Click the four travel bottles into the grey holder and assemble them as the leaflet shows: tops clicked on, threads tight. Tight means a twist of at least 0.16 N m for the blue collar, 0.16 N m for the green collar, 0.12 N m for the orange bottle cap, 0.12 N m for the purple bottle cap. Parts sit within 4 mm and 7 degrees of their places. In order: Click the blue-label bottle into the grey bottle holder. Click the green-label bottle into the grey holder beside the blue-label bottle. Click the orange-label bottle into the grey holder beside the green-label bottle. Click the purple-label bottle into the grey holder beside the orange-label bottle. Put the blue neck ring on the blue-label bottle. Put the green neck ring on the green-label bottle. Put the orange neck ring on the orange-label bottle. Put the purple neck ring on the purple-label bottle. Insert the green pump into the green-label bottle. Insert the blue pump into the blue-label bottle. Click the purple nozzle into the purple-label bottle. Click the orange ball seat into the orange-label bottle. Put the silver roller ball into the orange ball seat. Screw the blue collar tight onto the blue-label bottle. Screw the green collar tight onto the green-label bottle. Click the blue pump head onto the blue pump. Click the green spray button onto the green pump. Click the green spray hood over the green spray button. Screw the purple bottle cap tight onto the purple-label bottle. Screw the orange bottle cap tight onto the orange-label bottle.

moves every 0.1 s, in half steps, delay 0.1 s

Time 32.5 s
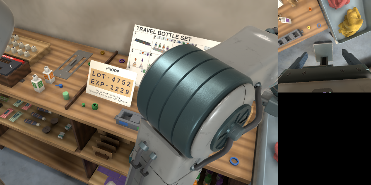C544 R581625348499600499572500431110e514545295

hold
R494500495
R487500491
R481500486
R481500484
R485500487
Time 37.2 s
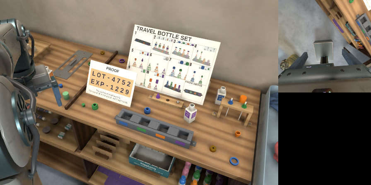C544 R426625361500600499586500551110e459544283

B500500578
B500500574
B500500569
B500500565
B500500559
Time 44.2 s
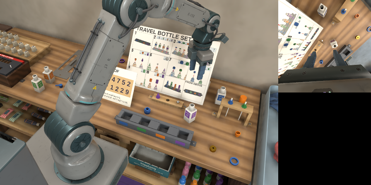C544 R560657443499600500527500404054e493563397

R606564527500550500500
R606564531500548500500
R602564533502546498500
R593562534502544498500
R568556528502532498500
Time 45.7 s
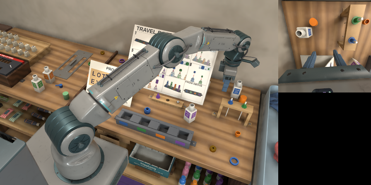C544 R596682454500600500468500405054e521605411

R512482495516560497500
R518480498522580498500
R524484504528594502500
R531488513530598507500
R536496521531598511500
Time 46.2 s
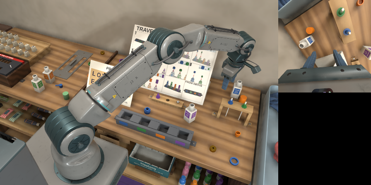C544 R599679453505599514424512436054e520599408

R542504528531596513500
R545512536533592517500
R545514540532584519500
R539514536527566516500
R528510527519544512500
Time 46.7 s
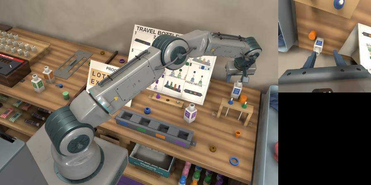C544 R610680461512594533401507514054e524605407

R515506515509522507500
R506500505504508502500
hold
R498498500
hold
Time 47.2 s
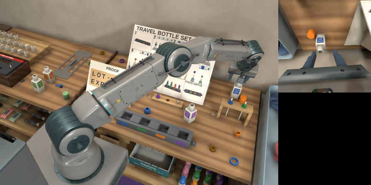C544 R613681464514591538406499535054e526611407

R506500505506500497500
R517498514517502493500
R527498518525502490500
R530498521527502488500
R523498516521502490500
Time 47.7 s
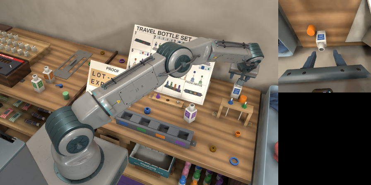C544 R617681467518585549406500535054e528610404

R511498509512502495500
R504498502
hold
hold
hold
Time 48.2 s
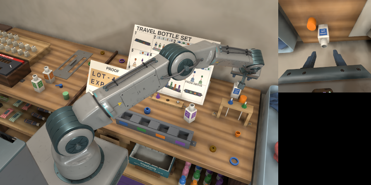C544 R619681469521581555407500536054e528610403

hold
R498500502
hold
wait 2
R500524500
R500550502
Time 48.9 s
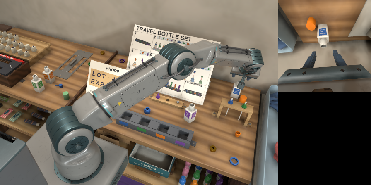C544 R619681469521581555407500536054e528610403

R500570502
R500568500
R500558498
R500544500
R500524502
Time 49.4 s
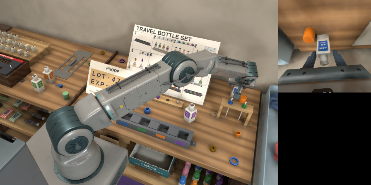C544 R619697469521581555407500536054e530618403

R500508500
hold
hold
hold
R500498500500500500479
hold
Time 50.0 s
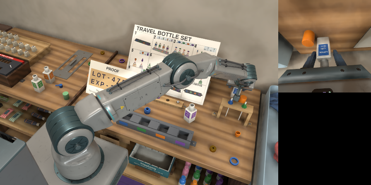C544 R619698469521581555407500536045e531620403

R500500500
hold
R498486500
R498462500500498500493
R488428495500496500504
R473398488500490500500
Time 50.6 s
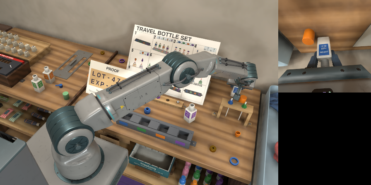C544 R619694469521581555407500536037e530615403

R446388475500482500500
R421396463498474500500
R398422455498466500500
R382444452500460502500
R372468449500458502500
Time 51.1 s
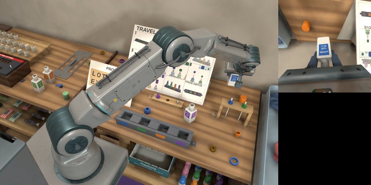C544 R604672462512581558402501520037e522590397

R368484446498456502500
R364496448498456500500
R364504450498454502500
R364512452500454502500
R363516454500454502500
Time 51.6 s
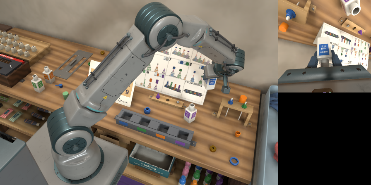C544 R572667449491581558401501484037e510570385

R361516458500456502500
R361514460498456502500
R361516460498454500500
R361516462498454500500
R359516464500454502500
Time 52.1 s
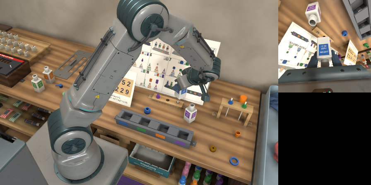C544 R538670439470581550415500448037e500561379

R358516468500456502500
R360516470500456502500
R360518472498456500500
R368528474498458500500
R381544480500462500500
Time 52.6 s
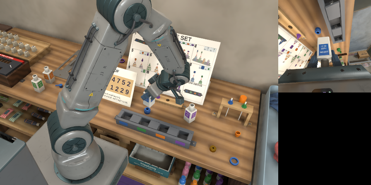C544 R503674430453581536440500420037e490555377

R411556484500470502500
R447560491500482502500
R476546496
R492524499500498500500
hold
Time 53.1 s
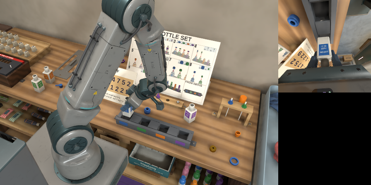C544 R483686426446581524459500409037e494558383

R500500500
hold
hold
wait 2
R502498498
hold
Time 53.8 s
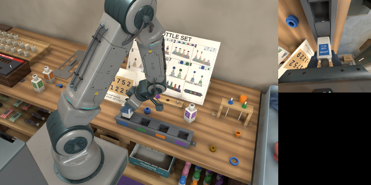C544 R483687426446581524459500409037e495559383

hold
hold
R502504498
R503508494500500502500
R503518494e524514498
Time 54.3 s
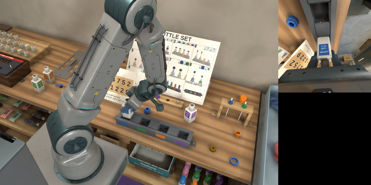C544 R483687426446581524459500409037e495559383

R502526498
R502532500
R502544500
R502554500
R504552498
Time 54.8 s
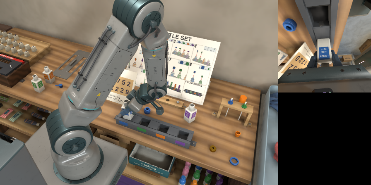C544 R483692425445580524459499409038e499562384

R504546498
R504542498
hold
hold
hold
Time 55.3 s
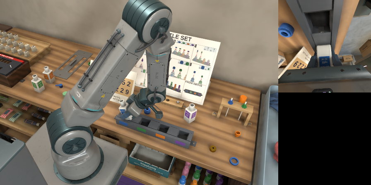C544 R483697426445580524459500409038e504566386

R506508499
R506498499
R506494499
R504496498
hold
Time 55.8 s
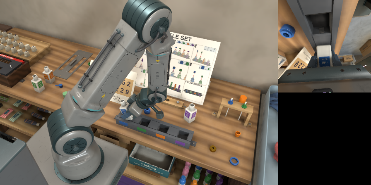C544 R484696425445580524459499409037e504566386

hold
R500482500
R500464500
R500452500
R498456500
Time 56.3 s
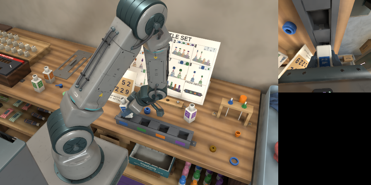C544 R484692425446580524459500409037e501563385

R500472500
hold
hold
hold
R500500500
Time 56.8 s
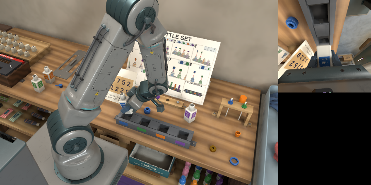C544 R484687425445580524459499409037e495559383

hold
R506504499505500508500
R512508495509500517500
R519514492512500525500
R521516490514500529500
R521516490516500529500
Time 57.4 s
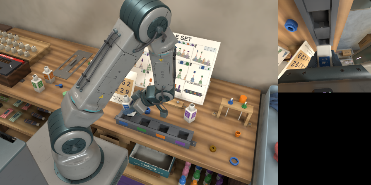C544 R486689424436571529459500409037e503563382

R523516490516500529500
R521514492512500527500
R517512493510500523500
R508506495
R502502496504500504500
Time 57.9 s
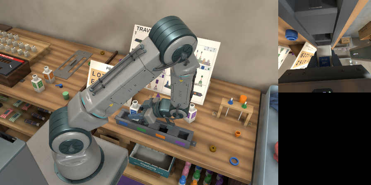C544 R491692422422551535459500409037e520578379

hold
hold
hold
R500506502
R500512504
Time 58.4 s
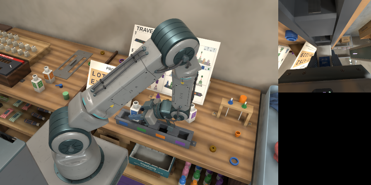C544 R491693422421551536459501409037e521579378

R500514504
R500512502
hold
hold
R500506500500500500517
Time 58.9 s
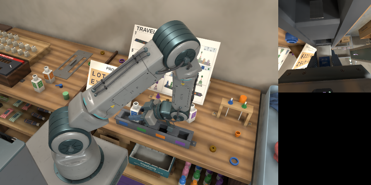C544 R491694423421550536459500409037e522581379

R500502500498500498500
R502498500495500488500
R504490498490500475500
R508488497483500462500
R510488495478500454500
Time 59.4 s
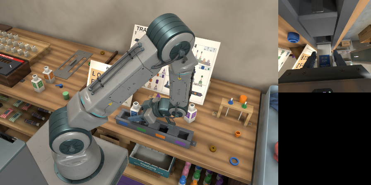C544 R492693422430564532459500409054e515573380

R510488495476500448500
R508490495475500446500
R508490497475500446500
R508492497475500446500
R506492497474500448500
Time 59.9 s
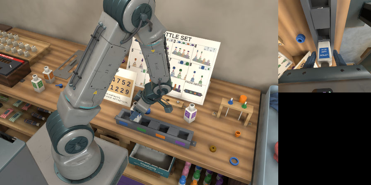C544 R494691421462591517459500409054e494559384

R506494499476500448500
R504496502480500456500e419482529
R502498502485500467500
R502500500492500481500
hold
